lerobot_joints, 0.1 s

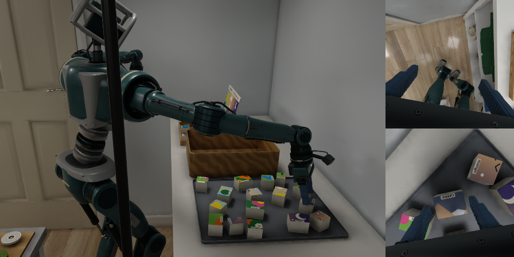R joints 67 89 -83 62 -94 65 47, 334 -749 59, 8 -25 -96, -95 -31 0, 68. L joints 101 65 -91 121 -81 95 -99, 379 263 191, 0 0 -100, 42 -91 0, 110. Torso joints 403. Base. Camera -568 -1120 630, 66 67 -35, 71 -70 1
{"right_j1.pos": 66.6, "right_j2.pos": 89.4, "right_j3.pos": -82.7, "right_j4.pos": 61.6, "right_j5.pos": -94.1, "right_j6.pos": 65.2, "right_j7.pos": 47.3, "right_grip.pos": 62, "left_j1.pos": 101.3, "left_j2.pos": 64.7, "left_j3.pos": -91.0, "left_j4.pos": 120.6, "left_j5.pos": -80.8, "left_j6.pos": 95.4, "left_j7.pos": -98.8, "left_grip.pos": 100, "t1.pos": 402.8, "forward.pos": 0.0, "left.pos": 0.0, "turn_left.pos": 0.0}

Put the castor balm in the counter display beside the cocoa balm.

{"right_j1.pos": 65.1, "right_j2.pos": 88.5, "right_j3.pos": -83.7, "right_j4.pos": 60.6, "right_j5.pos": -93.1, "right_j6.pos": 63.0, "right_j7.pos": 47.5, "right_grip.pos": 57, "left_j1.pos": 101.3, "left_j2.pos": 64.7, "left_j3.pos": -91.0, "left_j4.pos": 120.6, "left_j5.pos": -80.8, "left_j6.pos": 95.4, "left_j7.pos": -98.8, "left_grip.pos": 100, "t1.pos": 402.8, "forward.pos": -0.1, "left.pos": 0.3, "turn_left.pos": 0.0}
